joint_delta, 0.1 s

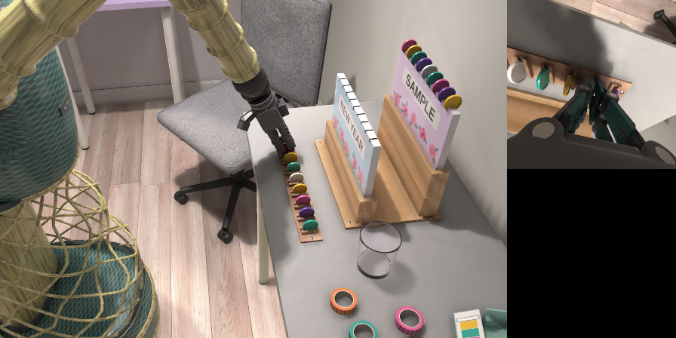R joints 131 -2 31 109 92 25 -89, 732 68 44, 39 7 -92, -17 99 0, 5. Torso joints 589. Camera 702 -959 874, -4 74 -67, 100 4 -2

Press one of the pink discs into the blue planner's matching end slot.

R516507506503533505468495
